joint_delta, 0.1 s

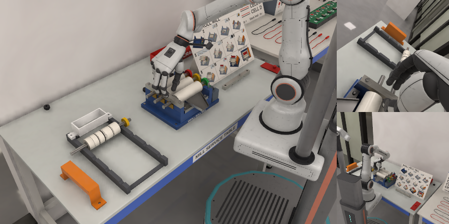R joints 1 4 121 30 62 -122, 507 127 947, 4 0 -100, 26 97 1, 32, tips 21 40 176, 33 92 177, 8 93 177, -14 58 87, -31 56 79. Torso joints 470. Base. Camera -81 1126 1762, 40 -67 -63, -86 -51 0

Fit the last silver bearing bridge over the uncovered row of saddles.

R522472508490516516502t500499501i500501501m500500500r500501503l501500503 B500500500
